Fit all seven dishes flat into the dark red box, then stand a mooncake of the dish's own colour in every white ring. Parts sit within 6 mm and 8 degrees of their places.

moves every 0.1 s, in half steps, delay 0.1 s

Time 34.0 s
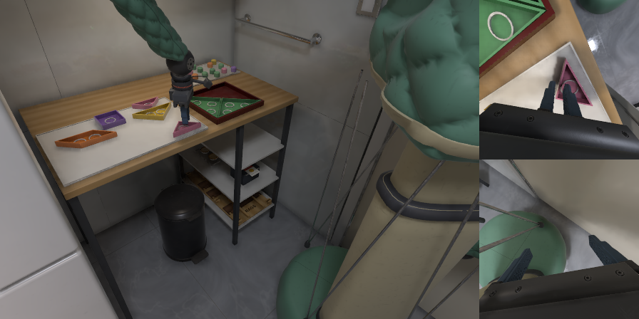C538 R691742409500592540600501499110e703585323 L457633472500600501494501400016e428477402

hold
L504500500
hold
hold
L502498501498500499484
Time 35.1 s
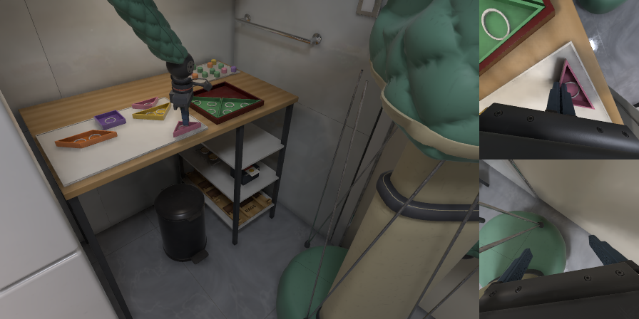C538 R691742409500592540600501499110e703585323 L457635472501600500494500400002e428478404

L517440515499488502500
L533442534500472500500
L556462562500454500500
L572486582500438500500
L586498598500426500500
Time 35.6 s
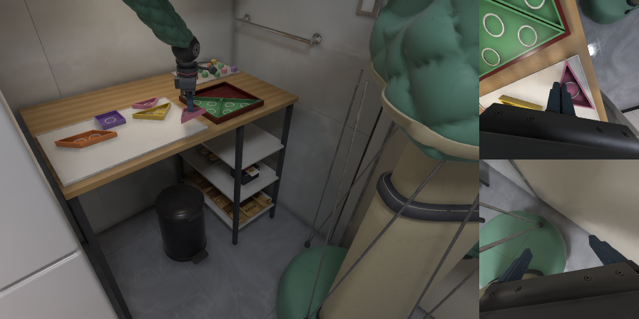C538 R691742409500592540600501499110e703585323 L463623478500600500513500401002e429475401

L589500604500422500500
L595498606500418500500
L592498604500418500500
L596498604500416500500
L593498602500418500500e515586595
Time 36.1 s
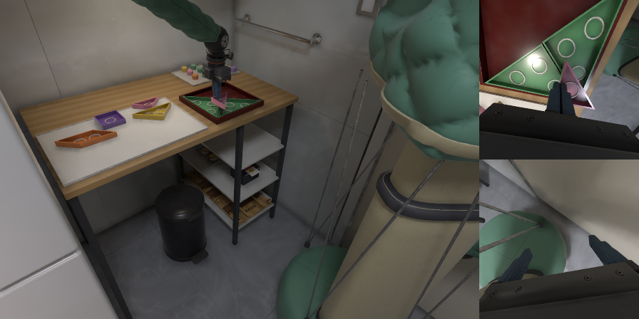C538 R691742409500592540600501499110e703585323 L485623505500600500574500433002e427497420

L585498592500426500500e518572590
L575502582502434501500e521562582
L556518559500450500500
L535528535500468500500
L517522515
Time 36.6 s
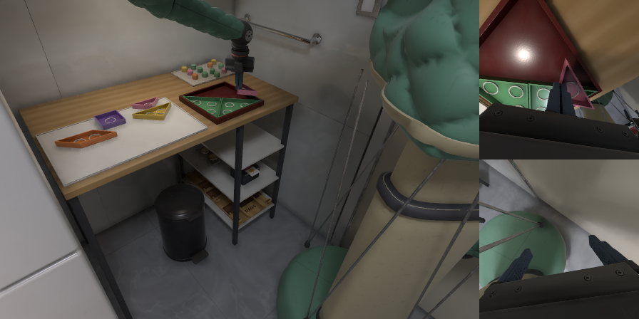C538 R691742409500592540600501499110e703585323 L505625528500600499599500489002e432516442

L508506502502496501500
hold
hold
hold
hold
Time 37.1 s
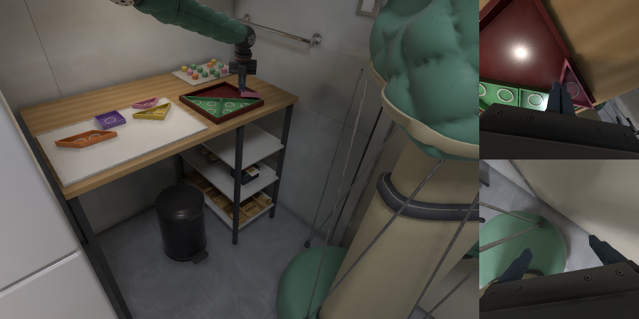C538 R691742409500592540600501499110e702585323 L507628530500600500600500495002e433520445

L501496498
L500496496
L500496496
hold
hold
L503502499500498500500
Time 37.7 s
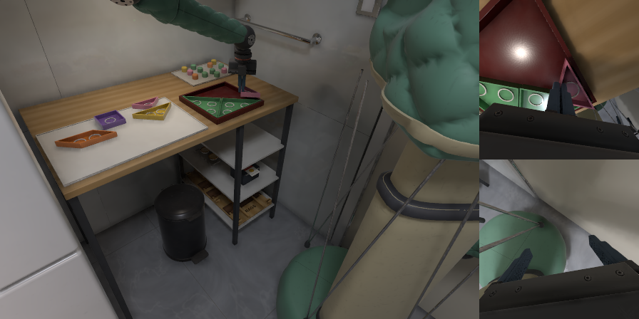C538 R691742409500592540600501499110e702585323 L507628530500600500600500495002e433519445

L503508499
L504514498
L502516497
L504518498
L507516497
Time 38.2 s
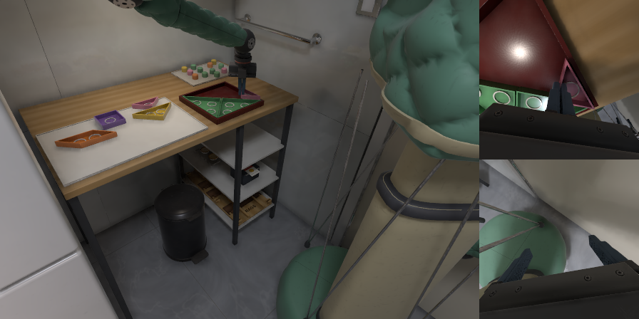C538 R691742409500592540600501499110e702585323 L507632530500600500600500496002e433521446

L508514495
L507510497
hold
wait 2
L501496498500500500514
hold
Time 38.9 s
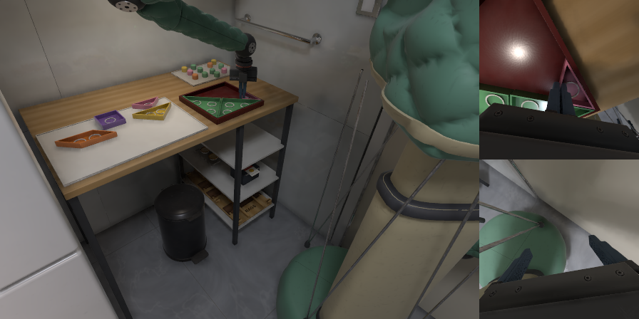C538 R691742409500592540600501499110e702585323 L508635529500600500600500496002e434523447

hold
hold
L502484497
L500462496
L486446492500504500500
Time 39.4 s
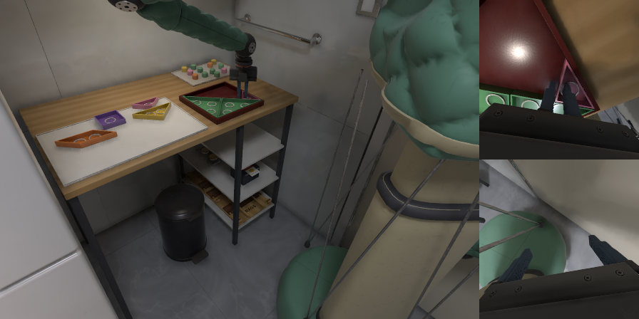C538 R691742409500592540600501499110e702585323 L508634529500600500600500496016e434523446

L461442484500512500500
L430456472500518500500
L402476460500526500500
L384494452500530500500
L374498450500532500500
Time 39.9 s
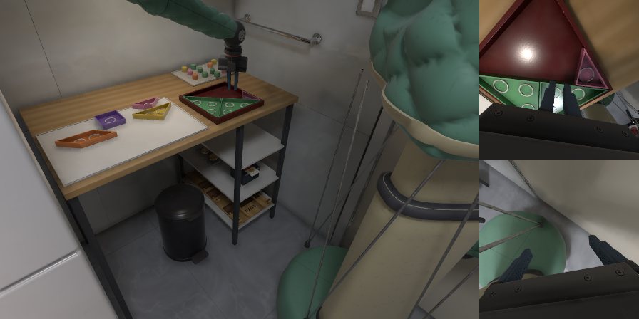C538 R691742409500592540600501499110e702585323 L498624525500600500599500486016e429510435

L372496449500532500500
L370496448500534500500
L370496448500534500500
L374496450500534500500
L372498449500534500500
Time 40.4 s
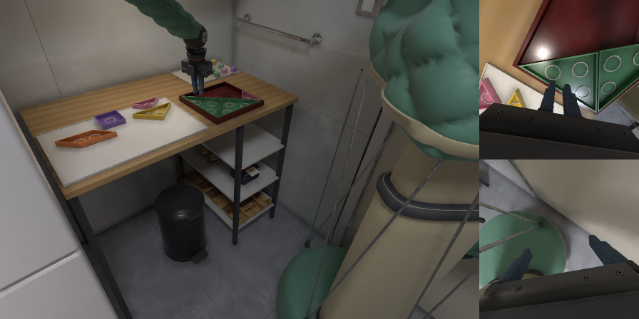C538 R691742409500592540600501499110e703585323 L464624512500600500590499457016e427493417

L371498451500534500500e502462454
L375496451501532503500
L390496458502528501500
L414500465500524500500
L440504476499516502500
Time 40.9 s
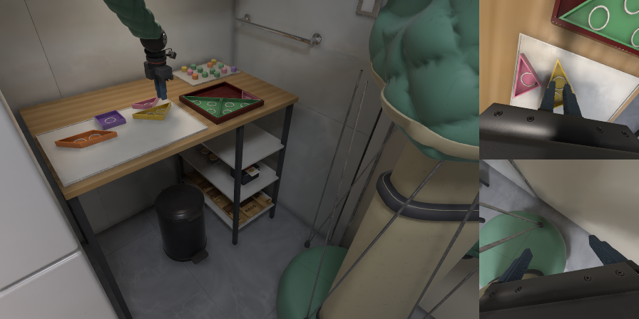C538 R691742409500592540600501499110e703585323 L428624498501600500572500431016e428483406

L466506487499510502500
L487502495
hold
hold
hold
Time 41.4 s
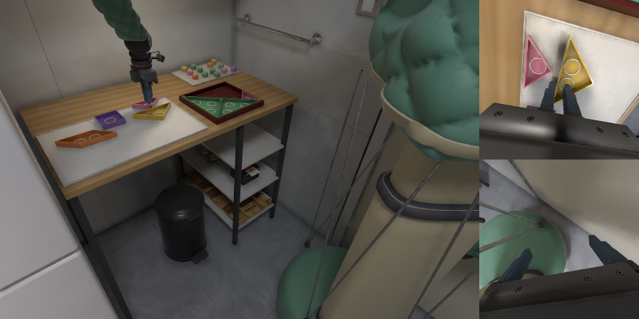C538 R691742409500592540600501499110e703585323 L419625494500600500566500425016e428482405

hold
L503498502
hold
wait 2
L503514499
L503532499
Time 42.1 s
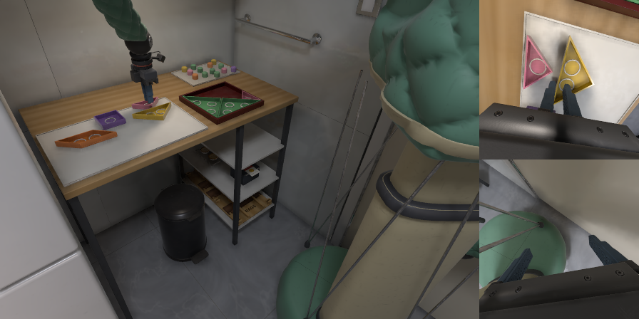C538 R691742409500592540600501499110e703585323 L419625495500600500566500425016e428482405

L503540502
L501534503
L503526499
L501516498
L501506498
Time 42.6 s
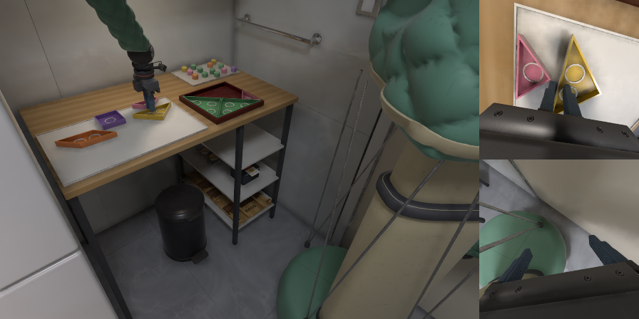C538 R691742409500592540600501499110e703585323 L419634495500600500566499425016e427487409

hold
hold
hold
L502496501500500500484
hold
hold
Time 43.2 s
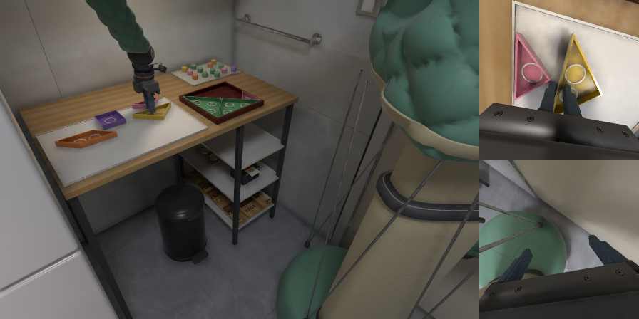C538 R691742409500592540600501499110e703585323 L419635495500600500566500425016e427487410

hold
L503494499
L503474499
L504452500
L514438508500488500500
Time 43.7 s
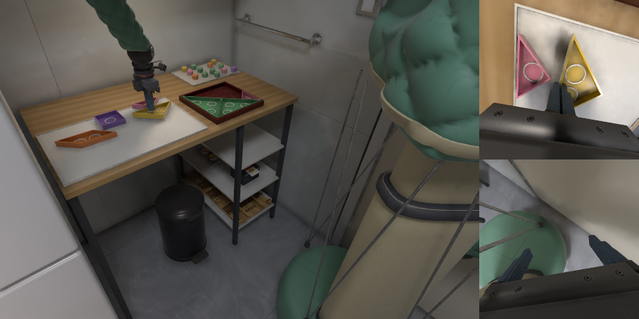C538 R691742409500592540600501499110e703585323 L419632495500600500567500425002e427486409

L531442518500474500500
L548462533500454500500
L563486542500440500500
L576498552500430500500
L580498557500426500500
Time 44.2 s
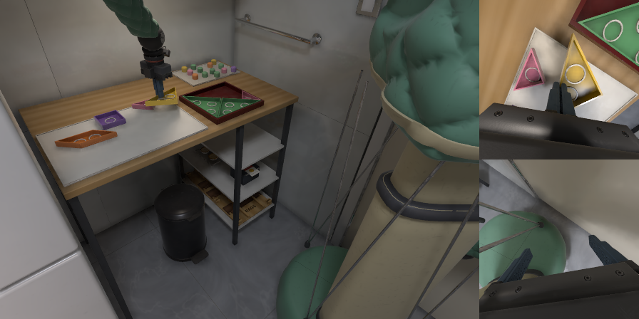C538 R691742409500592540600501499110e703585323 L428623501500600500586500448002e427484408

L585496560500422500500
L583496556500422500500
L586496556500420500500
L584498555500420500500
L581496555500422500500
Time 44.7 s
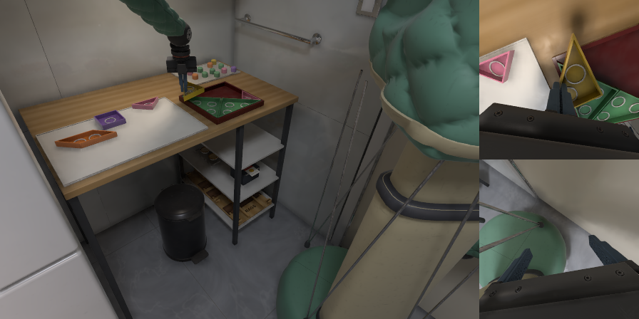C538 R691742409500592540600501499110e703585323 L449623516500600500599500515002e427494417

L582498554500422500500
L582498554500420500500e507542555
L581496555501420498500
L585494557503418499500
L583498552500422500500
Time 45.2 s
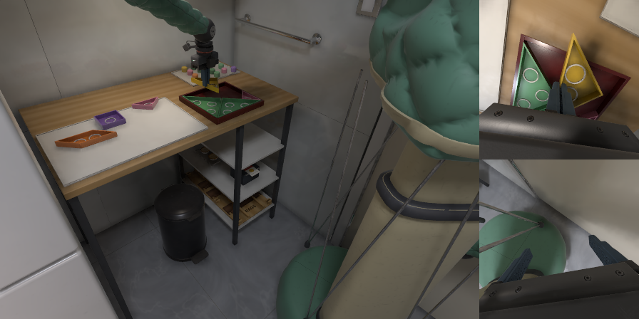C538 R691742409500592540600501499110e703585323 L472623532500600500559500581002e428505431

L575498550500430500500
L565502543500438500500
L548516529502454501500
L532528517502470501500
L516520508500486500500
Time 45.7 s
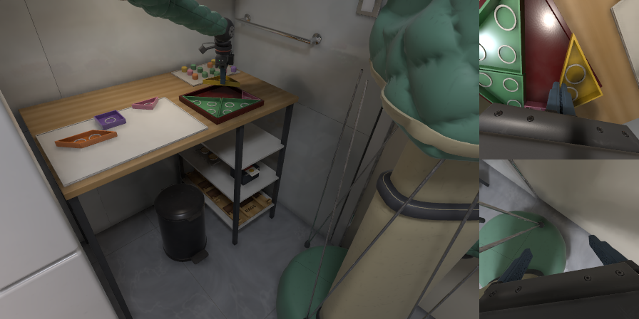C538 R691742409500592540600501499110e703585323 L488626543500600500509500600002e432516444

hold
L503496499
hold
hold
L501496498500498500500
L501500498
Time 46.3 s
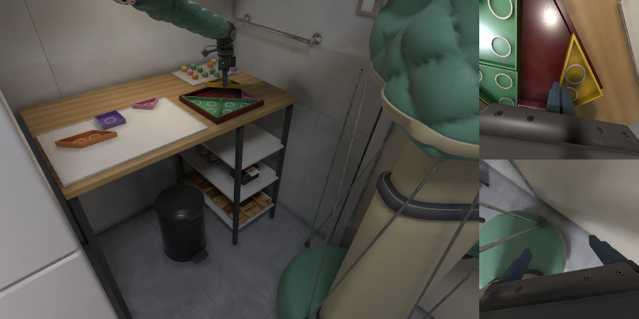C538 R691742409500592540600501499110e702585323 L489628544500600500505500600002e433519446

L501504498
L501510498502500501500
L499514497
L501516498
L503516502
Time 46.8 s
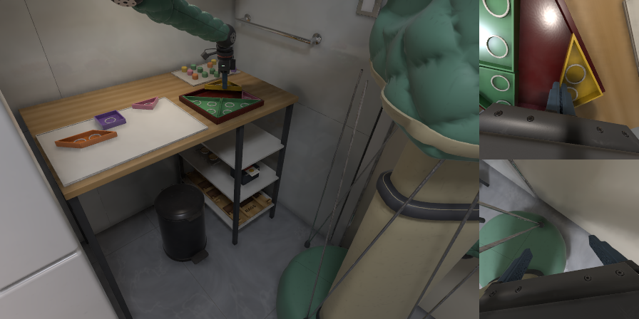C538 R691742409500592540600501499110e702585323 L489631544500600500504500600002e433520447

L504516505
L502510504
L503504502
hold
hold
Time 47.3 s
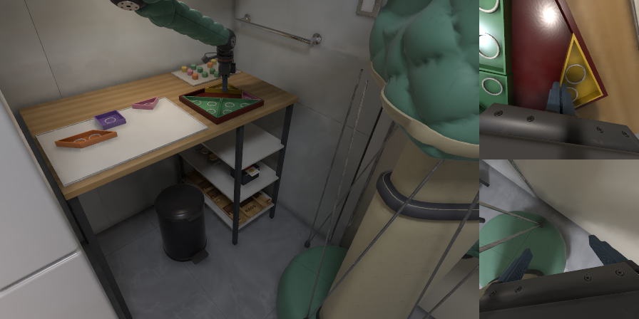C538 R691742409500592540600501499110e702585323 L489635545500600500504500600002e434522448

hold
hold
hold
L501496498
hold
hold
L502496497500500500514
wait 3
L501484498
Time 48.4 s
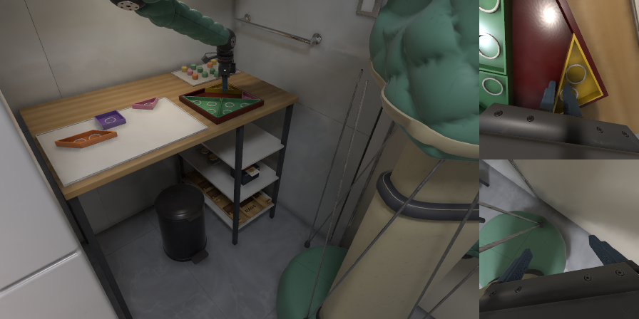C538 R691742409500592540600501499110e702585323 L489635545500600500504500600016e434522448

L499462497
L489446487500508500500
L473442467500520500500
L449454444500534500500
L430476426500546500500
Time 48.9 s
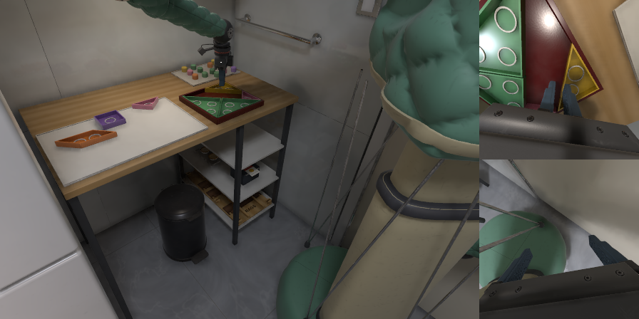C538 R691742409500592540600501499110e702585323 L485625541500600500514500599016e432517443

L415492412500556500500
L411498407500560500500
L407498402500562500500
L407496402500564500500
L409496403500562500500
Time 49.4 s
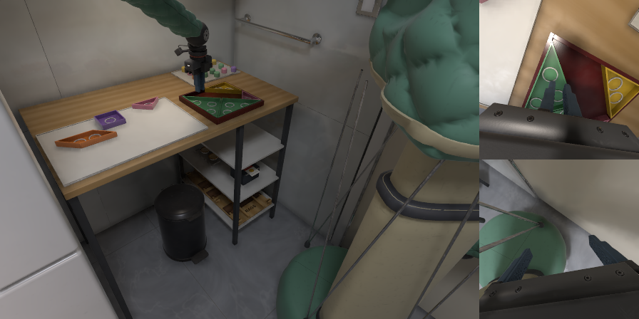C538 R691742409500592540600501499110e703585323 L464624520500600500557500582016e427499422

L405496401499564502500
L408496405499562502500e504438439
L406498404500564500500e506442439
L409498406500562500500
L405498401500564500500
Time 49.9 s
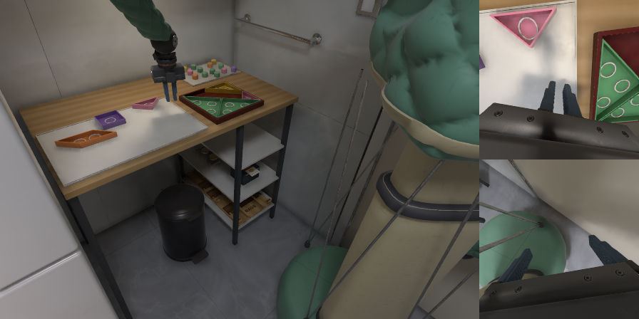C538 R691742409500592540600501499110e703585323 L437624492500600501594499533016e428481405

L409496406500562500500
L404496403499564502500
L409498406499562502500
L408498405500564500500e510478464
L406498404500564500500
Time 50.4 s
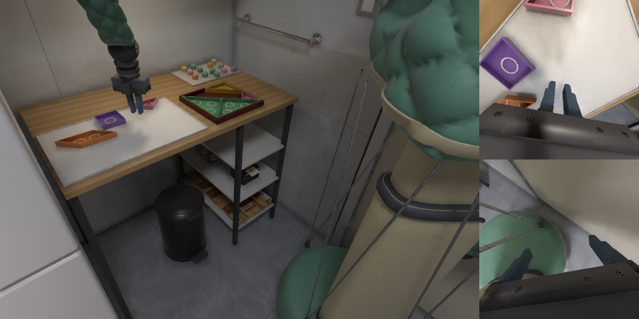C538 R691742409500592540600501499110e703585323 L412624467500600500597500477016e431468395

L408496408499562502500
L410496409499562502500
L422496423500554500500
L439500438500544500500
L458506457499532502500
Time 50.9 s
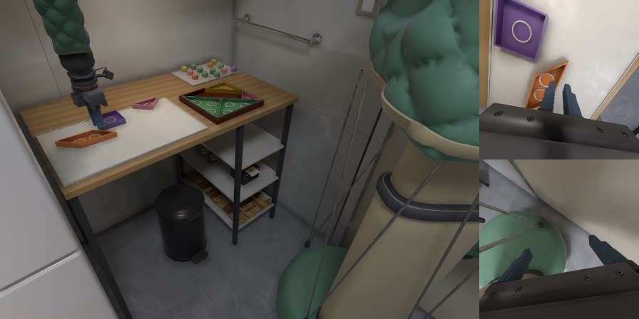C538 R691742409500592540600501499110e703585323 L389624443501600501573500432016e433465386

L477506477499518502500
hold
hold
hold
hold
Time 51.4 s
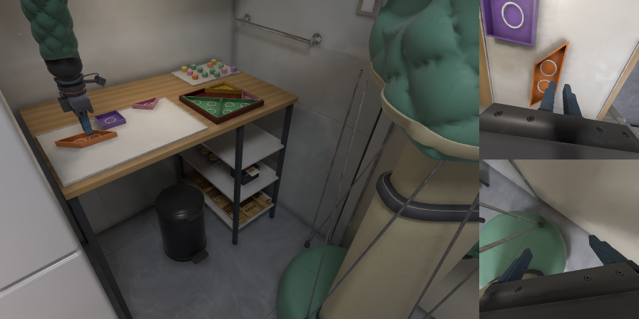C538 R691742409500592540600501499110e703585323 L385625439500600500565500424016e433467384

hold
hold
L501498505
hold
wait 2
L503514502
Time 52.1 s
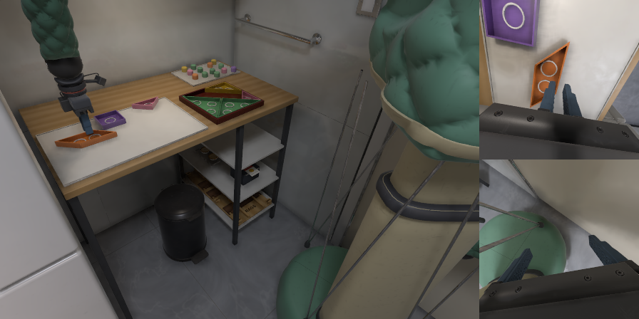C538 R691742409500592540600501499110e703585323 L385625439500600500565500424016e433467384

L503532502
L503540502
L501534503
L502524504
L502516501
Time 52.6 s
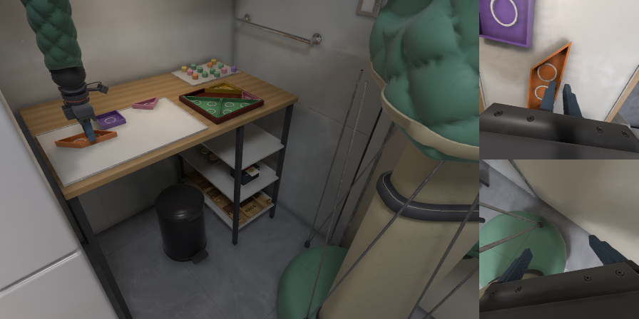C538 R691742409500592540600501499110e703585323 L385633439500600500565500424016e431472388

hold
hold
L503496502
hold
L503498502500500500484
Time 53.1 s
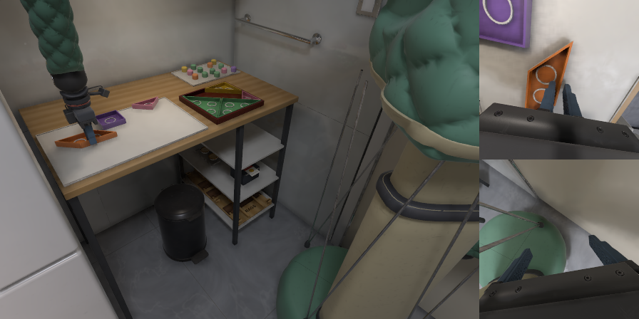C538 R691742409500592540600501499110e703585323 L385635439500600500565500424016e431473389

hold
hold
hold
L501492503
L501474503
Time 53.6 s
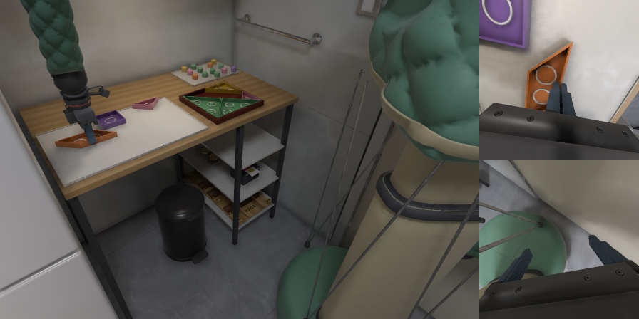C538 R691742409500592540600501499110e703585323 L385635439500600500565500424002e431473389

L504452505
L520440517
L540442535
L561462562
L579484582
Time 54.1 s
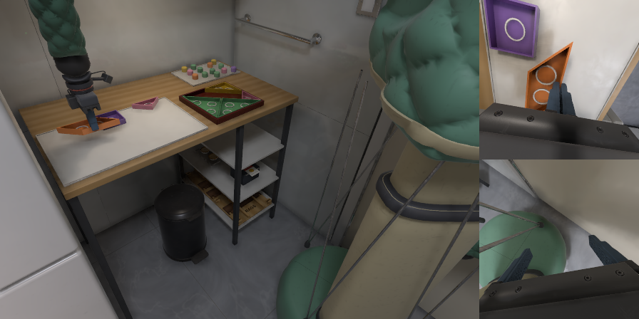C538 R691742409500592540600501499110e703585323 L390623444500600500565500424002e433466385

L593498598e490518529
L601500607500498500500e489526531
L603498608
L602498605
L603496604500498500500
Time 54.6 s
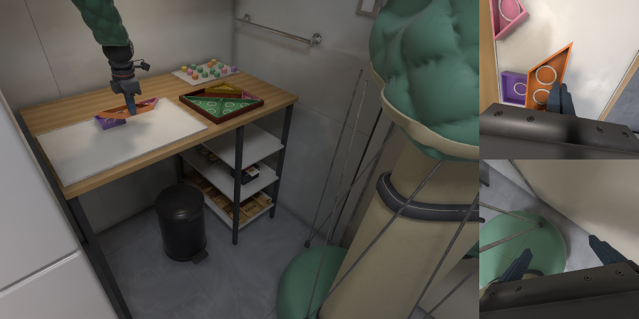C538 R691742409500592540600501499110e703585323 L414623470500600500565500424002e431469392

L603496604
L606496607
L602498605
L603498608
L602498605500498500500
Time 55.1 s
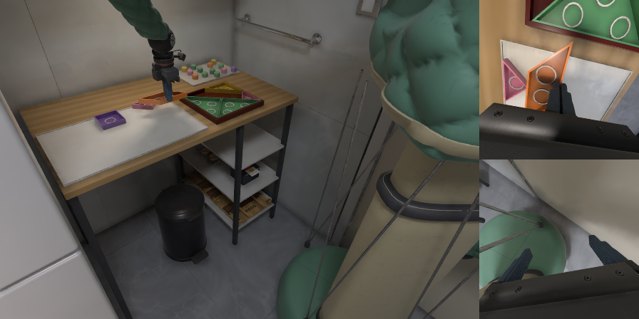C538 R691742409500592540600501499110e703585323 L438623495500600500566500425002e428481405

L604498606
L602498603
L591498594
L582502581
L557516557502498501500
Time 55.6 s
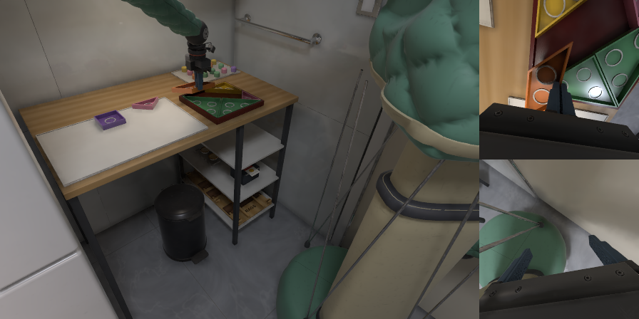C538 R691742409500592540600501499110e703585323 L465623524500600499567500426002e427500423

L540528538
L520520517e506518529
L508506502
hold
L502496497
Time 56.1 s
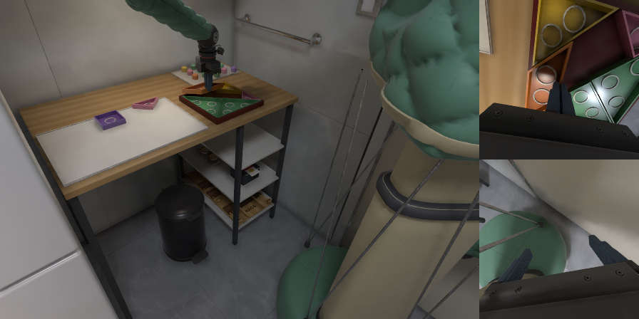C538 R691742409500592540600501499110e703585323 L472628531500600500568500426002e429508433

hold
hold
L502496497
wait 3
L501502498
L501508498
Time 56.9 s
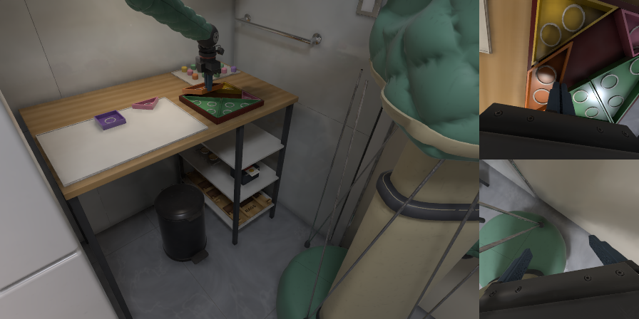C538 R691742409500592540600501499110e703585323 L472628531500600500567500426002e429508433

L501514498
L501516498
L499516497500500500500
L498516496
L497512498
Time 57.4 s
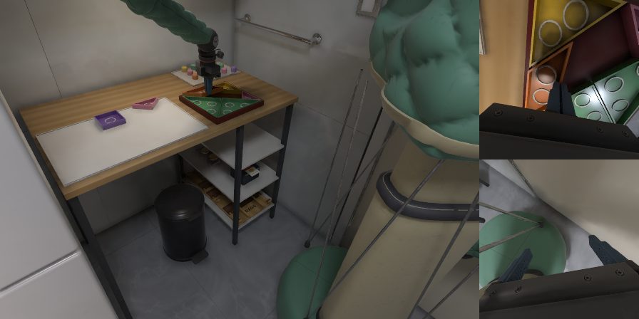C538 R691742409500592540600501499110e703585323 L472632531500600500567500426002e429510434

L498508499
hold
L501498498
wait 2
L504496498500500500514
hold
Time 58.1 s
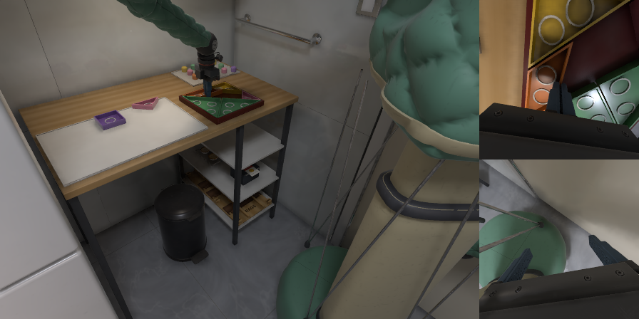C538 R691742409500592540600501499110e703585323 L471635531500600500568500426002e429511435

hold
L501496498
hold
hold
L501484498
L499462497
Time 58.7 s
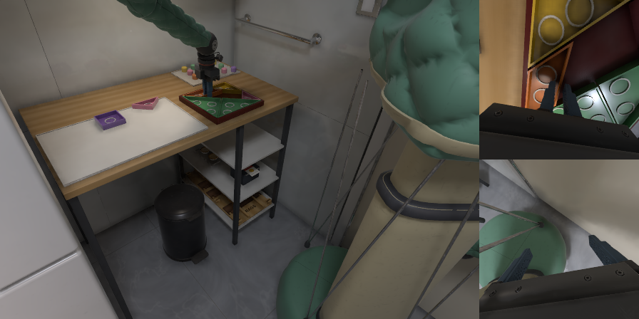C538 R691742409500592540600501499110e703585323 L471635531500600500568500426016e429511435

L486446492500494500500
L466442482500484500500
L443454471500474500500
L419476461500466500500
L401492455500458500500
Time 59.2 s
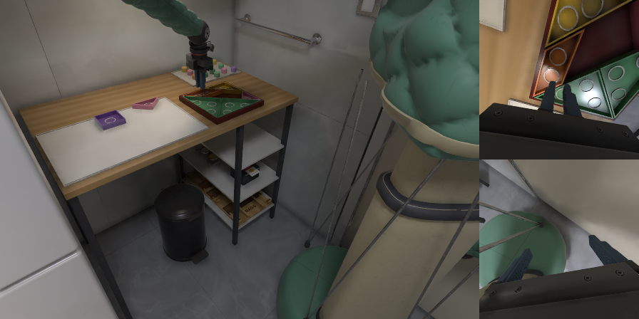C538 R691742409500592540600501499110e703585323 L462624527500600500577500436016e428503427

L391498452500454500500
L393498453500454500500
L393496450500454500500
L398496453500456500500
L407496456499460502500
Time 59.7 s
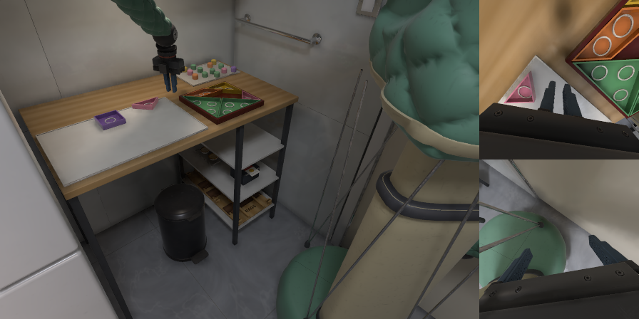C538 R691742409500592540600501499110e703585323 L434624514501600500596499472016e427492416

L427500466499468502500
L449504476500478500500
L471506485500488500500
hold
L500498500
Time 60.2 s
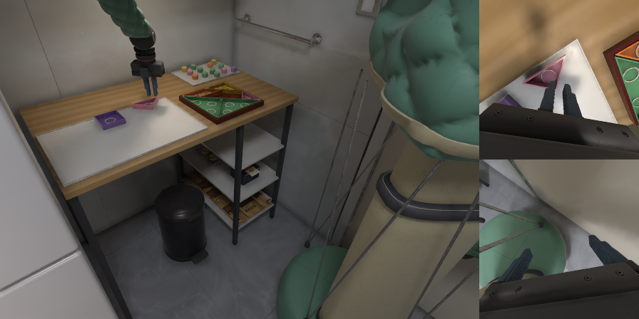C538 R691742409500592540600501499110e703585323 L419625507501600500600499494016e427488412

hold
hold
L503496499
hold
L503496499
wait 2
L504516500
L504534500
L503540499
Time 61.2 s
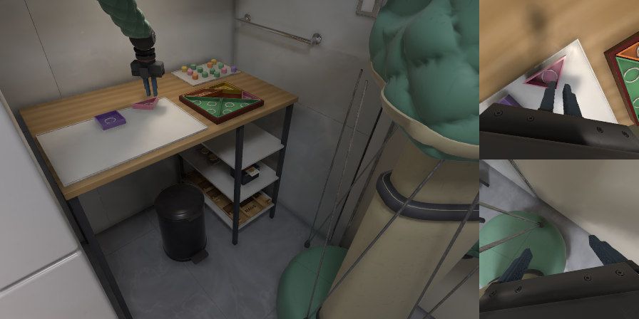C538 R691742409500592540600501499110e703585323 L419626507500600500600500493016e427489412

L500534500502498501500
L502524501
L503516499
hold
hold
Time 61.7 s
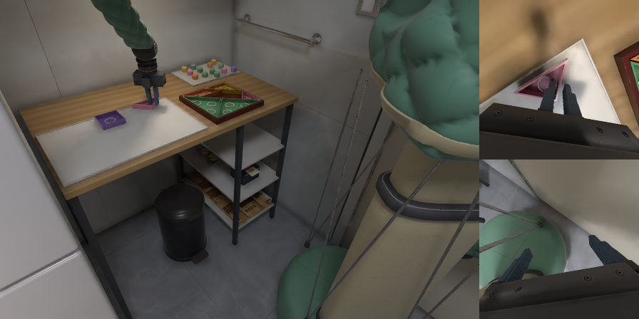C538 R691742409500592540600501499110e703585323 L419635507500600500600500494016e427493416

hold
L503498499500500500484
hold
hold
hold
hold
